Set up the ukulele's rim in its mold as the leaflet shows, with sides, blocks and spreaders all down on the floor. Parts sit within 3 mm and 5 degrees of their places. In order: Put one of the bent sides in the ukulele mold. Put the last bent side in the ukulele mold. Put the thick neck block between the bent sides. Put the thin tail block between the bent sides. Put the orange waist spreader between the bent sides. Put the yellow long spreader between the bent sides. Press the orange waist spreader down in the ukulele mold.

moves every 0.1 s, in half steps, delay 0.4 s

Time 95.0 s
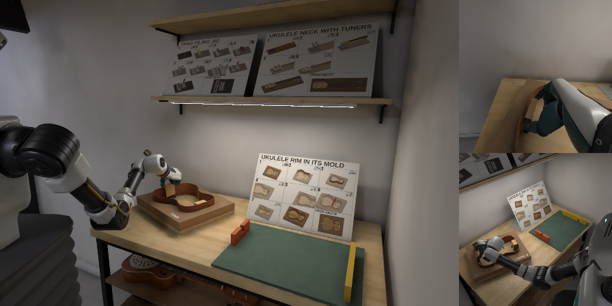C513 R427611566476586544574487566030t515515624i514575625m506545562r490543556l478541550e403597454

R493498502501500498500
R488500505499502498500
R490504506
R496506501
R499506498
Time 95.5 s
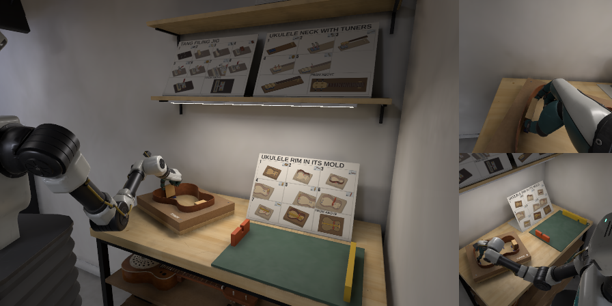C513 R427611566476586544574487566030t515515624i514575625m506545562r490543556l478541550e402598453

R497504495500498500500
R493500494500496500500
R493498494500494500500
R496498499495494503500
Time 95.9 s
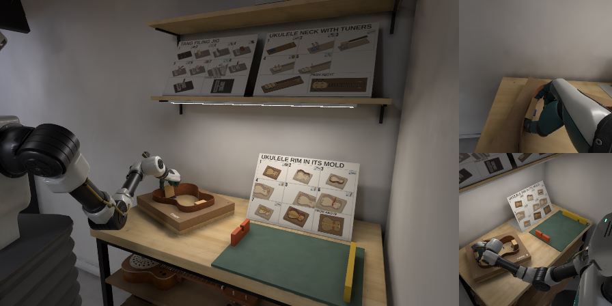C513 R425613567477587544575487565030t514515624i514575625m506545562r490543556l478541550e401597454

R501500502490496508500
R503500505487498509500
R503500505487500509500
R501500504488502505500
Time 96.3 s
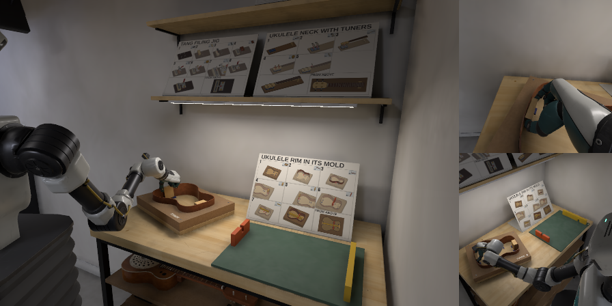C513 R425613567476587543573487567030t514515624i514575625m506545562r490543556l478541550e401598453

R501500504487502501500
R499500502492502498500
hold
hold
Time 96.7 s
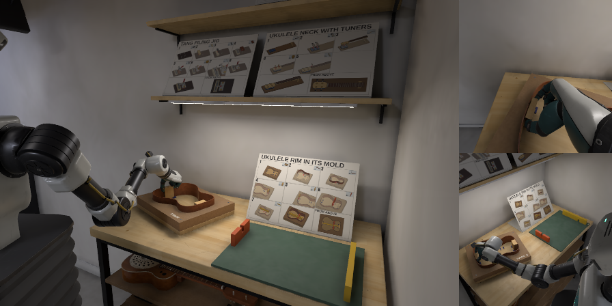C513 R425614568471588537572495569030t514515624i514575626m506545562r490543556l478541550e403594457

hold
hold
Rt500504500i501495500
Rt499500500i500500501
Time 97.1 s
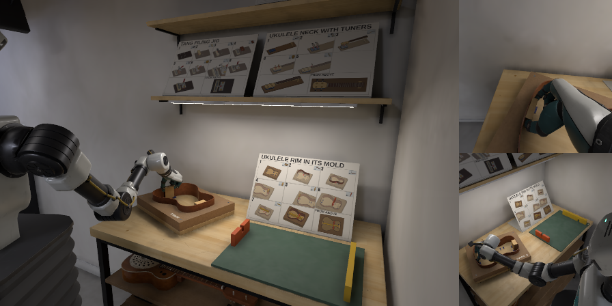C513 R426615568471590532573499568030t514515624i514575626m506545562r490543556l478541550e403592460

Rt500498500i500502500
Rt500496500i500504500
Rt500490500i500512499m500499503r500499502l500499501
Rm500499506r500498506l501498505
Rt500496500i500507499r500499504l500499504
Rt501500500m500500506r500497504l501498504
Ri500499500m500500506r500499505l501499504
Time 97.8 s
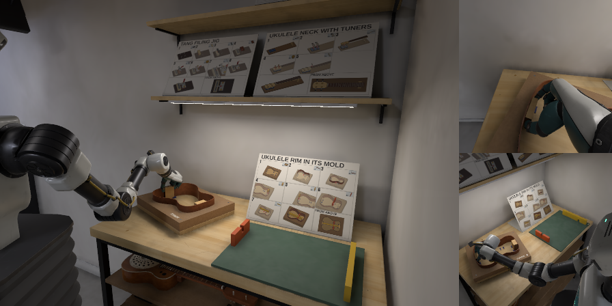C513 R426615568471590532573499568034t514513624i515578626m506545562r490543556l478541550e403592459

hold
R498486499m500500503r500501503l500501503
R498464499r500500502l500500501
R499450498r500500501l500500501
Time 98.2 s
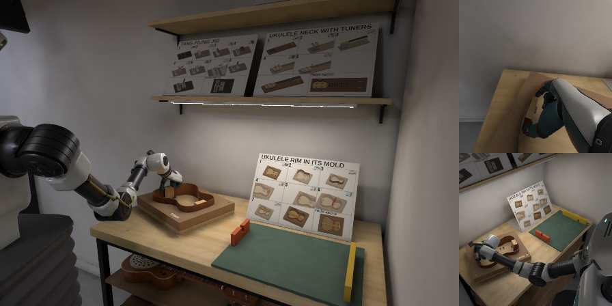C513 R426615568471590532573499568046t514505624i515588625m506543569r490541561l478540555e403592459

R499452498
R499466498
hold
R499492498
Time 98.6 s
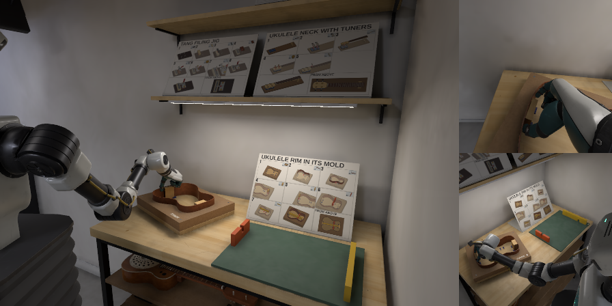C513 R426613568471590532573499568045t515506624i515587625m506543574r490540565l479539559e403591460

hold
hold
Ri501501500m500500501
Rt500496501i502506501m499501512
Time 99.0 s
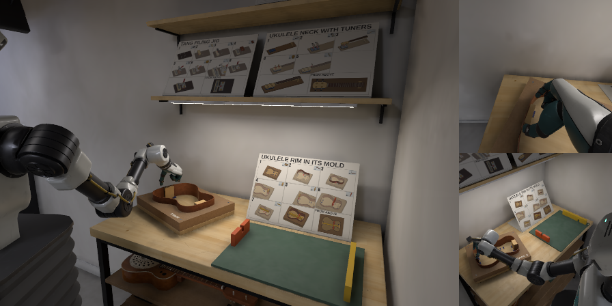C513 R426606568471590532573499568045t515506624i515587625m506543574r490540566l479539559e403590462

Rt500490500i505509501m498511532
Rt500485499i506515499m499540546
Rt500487498i506510499m501559536
Ri504508498m502544517
Rm502524502
Rt500498500m500510500
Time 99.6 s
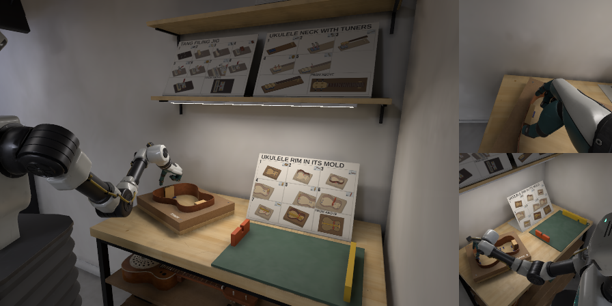C513 R426606568471590532573499568053t515501625i517593626m506544589r490540566l479539559e403590462

Ri501501500m500507500
Rt500504501i501498501m500497500
R499486496501496498500t500512502i500484502m500488500
R502472494499492498500t500514501i500485501m500488500
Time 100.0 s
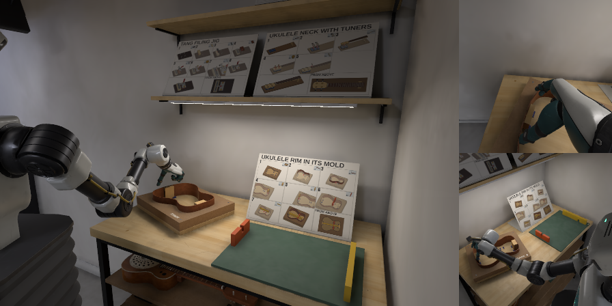C513 R426606568471590532573499568096t515489623i523605624m506599625r490540566l479539559e403590462

R509472488498482493500t500512501i500489500m500488500
R517482484497472489500i500491499m500488500
R522494479496466484500t500502499i500489500m500488500
R525496478496464484500t500502498i500489500m500488500
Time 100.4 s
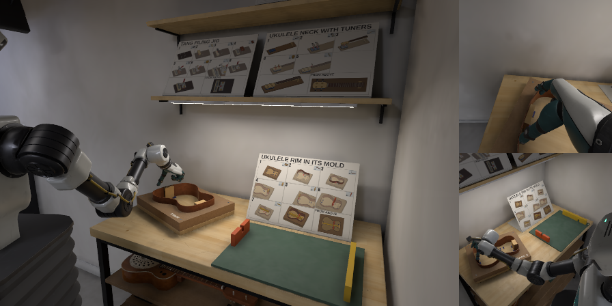C513 R426606568471590532573499569093t515492624i524600626m506600625r490540566l479539559e404590462

R523494477496462484500t500507499i500495500m500495500
R523494477496462484500t500510500i500496500m500496500
R523494477496462484500t500501500i500499500m500499500
R523496477496462484500t500507500i500494499m500494499r500500499l500500499
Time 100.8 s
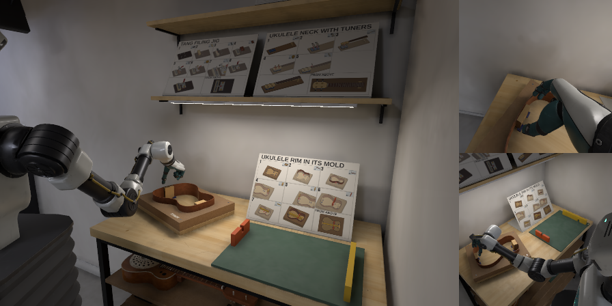C513 R429602565473593525560496580065t515504625i524584625m506584625r490540566l479539559e409589461

R523496477496462484500t500504500i500499500m500499500r500500501l501500500
R523496477494462484500
R523496477496464484500t500503500r500500501l500500501
R523496477495464486500m500501500
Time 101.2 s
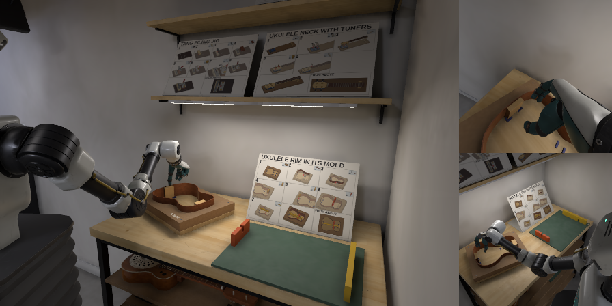C513 R435602561478596516537493593051t515512625i524577626m506577625r490540566l479539559e416589459

R523496477496462484500
R523494477496462484500
R521494477496462484500
R521494477496462484500
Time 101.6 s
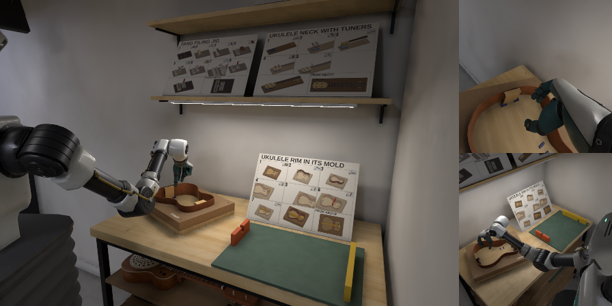C513 R440602556485599508511494599045t515516625i524576625m506576625r490540567l479539559e423587458

R521496477500462485500
R523496475506462487500
R524498471511462489500
R524496471513464489500
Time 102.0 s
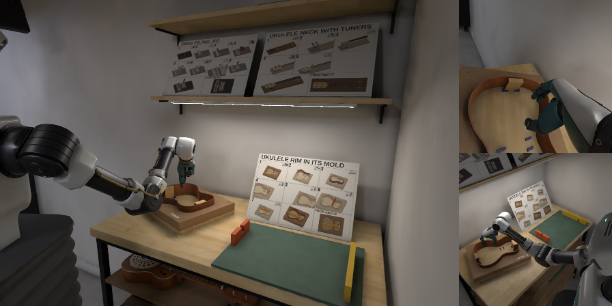C513 R445602552495600502484497599044t515517625i524576625m506576625r490540567l478539560e429584458

R522496473511464491500
R521496475511462491500
R523498475511462489500
R524498473511462489500
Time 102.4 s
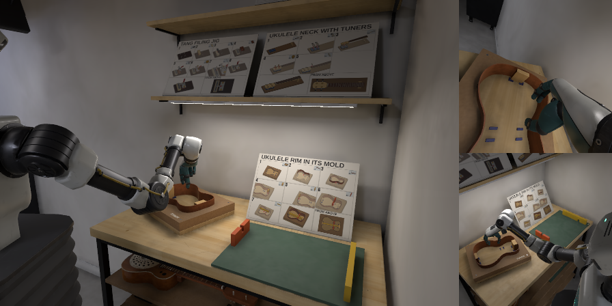C513 R450602548504600505458497591044t515517625i524576625m506576625r490540567l478539560e435583455

R524496473511462489500
R524496471513462489500
R524496471513464491500
R524498471511462491500
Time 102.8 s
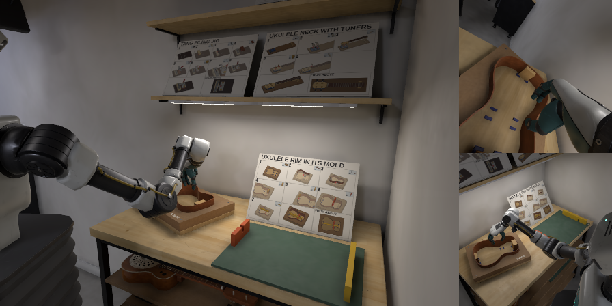C513 R456602543509599515436494577044t515517625i524576625m506576625r490540567l478539560e443582449

R524496473511462489500
R523496475511462489500
R523496475511464489500
R521496477511468491500
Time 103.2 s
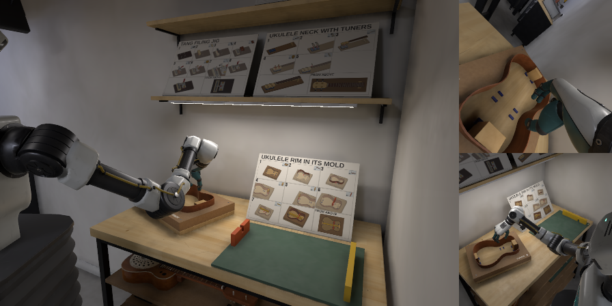C513 R461602538511596526418494557044t515517625i524576625m506576625r490540567l478539560e450580444

R516496479508474494500
R512498485505482495500
R506496491503490497500
hold
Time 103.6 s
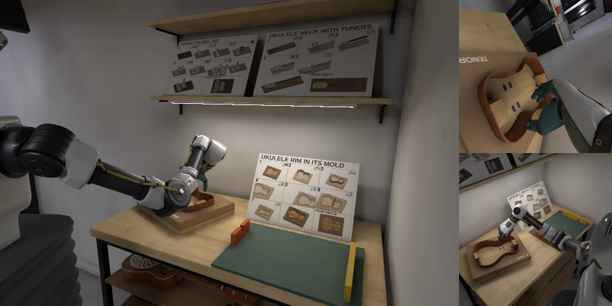C513 R466602534510593536406497534044t515517625i524576625m506576625r490540567l478539560e454577441

hold
hold
B500499498
B498496487
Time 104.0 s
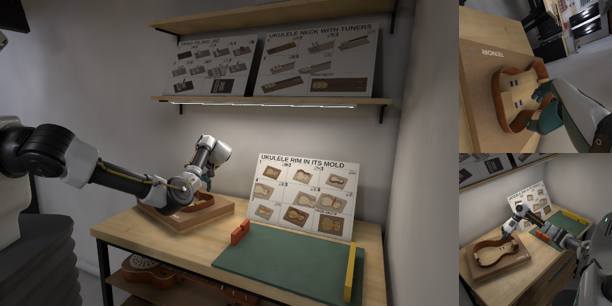C513 R469602531508591541402500520044t515517625i524576625m506576625r490540567l478539560e456575440

B494490470
B491484453
B489481442
B489480437
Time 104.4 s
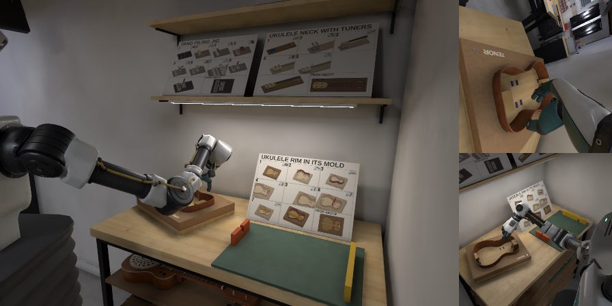C513 R470602531508591541402500520044t515517625i524576625m506576625r490540567l478539560e457575440

B489481440
B491484450
B494489467
B497495485
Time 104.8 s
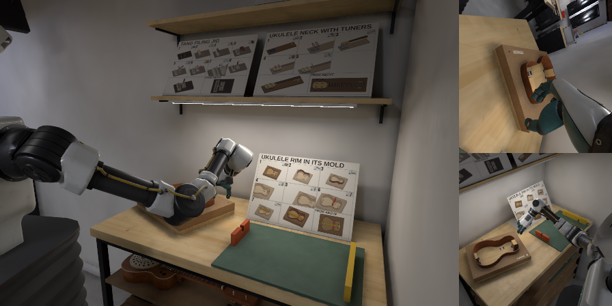C513 R495602508514591540406500534044t515517625i524576625m506576625r490540567l478539560e467574422

hold
hold
hold
hold
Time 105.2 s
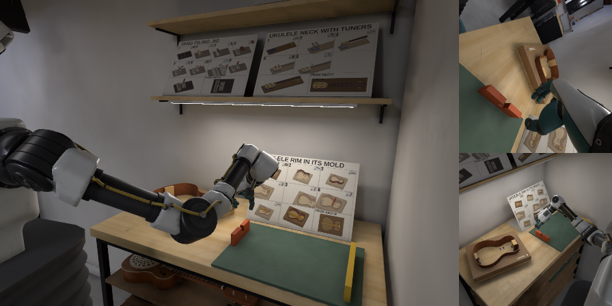C513 R513602484519591538411499546044t515517625i524576625m506576625r490540567l478539560e475575402

hold
hold
hold
hold
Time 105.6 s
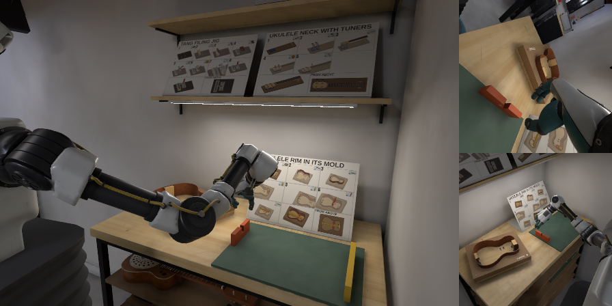C513 R512602485519591537411500546044t515517625i524576625m506576625r490540567l478539560e475575401

R496496499
hold
hold
R498522499t500505500i500495500m500495500
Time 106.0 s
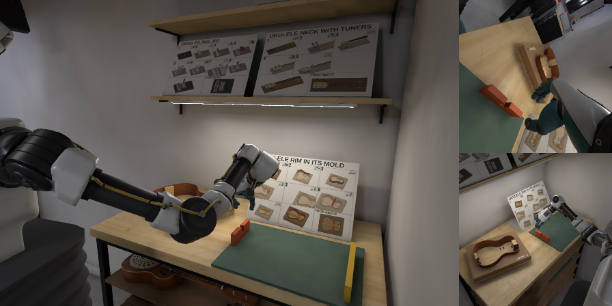C513 R513602485519591537411500546044t515517625i524576625m506576625r490540567l478539560e476575401

R498548499
R498572501500498500500t500505500i500495500m500495500
R498576501t500505500i500495500m500495500
R496568501t500505500i500495500m500495500
R496546499t500505500i500495500m500495500
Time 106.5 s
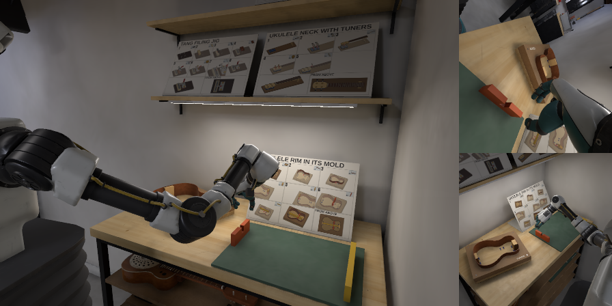C513 R513603485519591538411500546042t515518625i524575626m506575625r490540567l478539560e475575401

R498522499t500505500i500494500m500495500
Rt500505500i500494500m500495500
R496496499t500505500i500494500m500495500
Rt500505500i500494500m500495500
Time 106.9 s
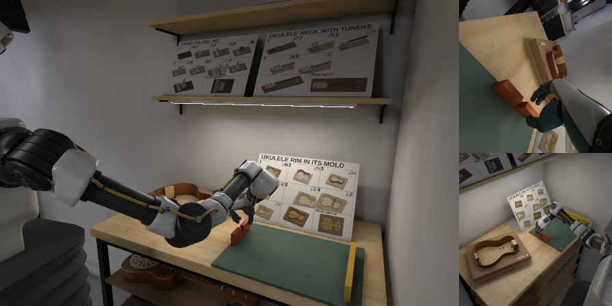C513 R513619486519591538411499545028t515525625i524568626m506568625r490540567l478539560e472579403

Rt499505500i500494500m500495500
Rt500501500i500499500m500495500
Rt500505498i499497498m500499499r500500499
Rt501511497i499495498m500498498r500500497l501501498
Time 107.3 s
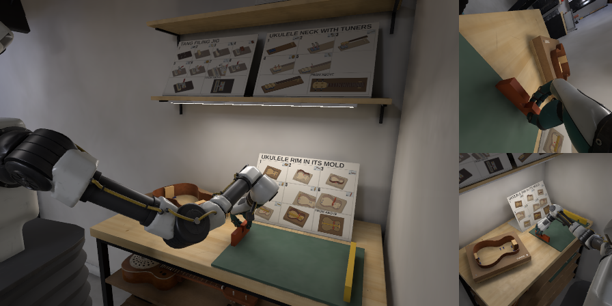C513 R513622486519591538411500545016t516531625i524561626m506562625r490540567l478539560e471580403

Rt501512496m500497498
Rt501511497r500500497l501501497
Rt501510497i499494498r500500497
R496482499m499495498r500500497l500500498
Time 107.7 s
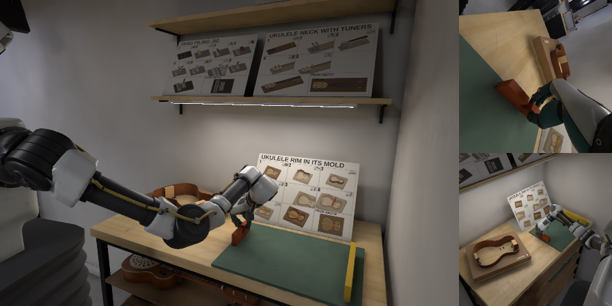C513 R513622486519591538411500545013t515531625i524559626m506559626r490540566l478539560e471580403

R496456499r500500497l500500498
R499428498
R499408498m500496498r500501497l500501498
R485402508500502500500
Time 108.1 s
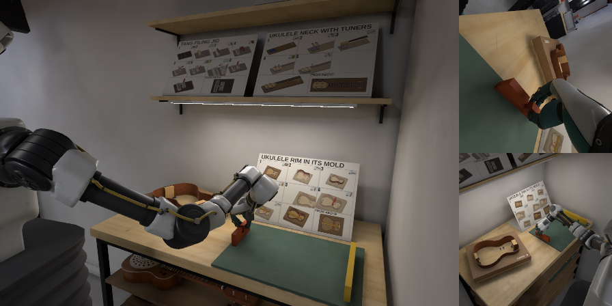C513 R513622486519591538411500545012t515533624i524559626m507560626r490540563l479540557e471580403

R465408530498506499500r500501497l500501498
R442432555498510499500
R422464574500514500500r500501498l500501498
R411490584500516500500
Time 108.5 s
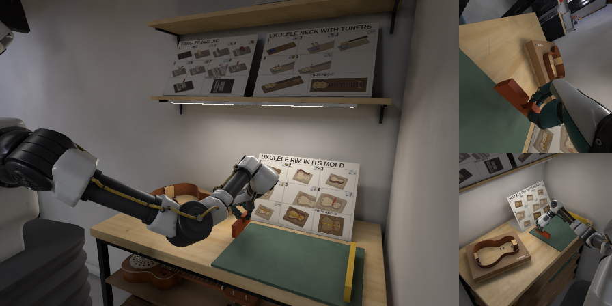C513 R513610486519591538411500545012t515532624i524559626m506559625r490540560l479540554e474577402

R410498586500518500500
R410496586501518498500r499502499
R410496586502518499500
R410498586502518499500
